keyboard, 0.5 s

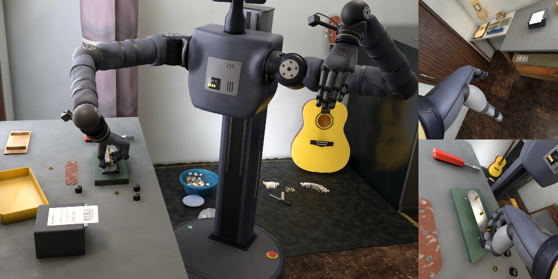R -253 703 1365, 2 100 0, 55 -1 84, 6, tips 18 32 106, 18 62 108, 7 44 74, -10 41 66, -21 39 59. L 325 394 1217, 0 100 0, 45 0 89, 96, tips 15 12 123, 21 -106 124, 4 -106 125, -13 -107 122, -28 -104 102. Camera 740, 2 40 92, 100 -6 0

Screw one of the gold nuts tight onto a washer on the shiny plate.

R> a1 r1 w1 q35
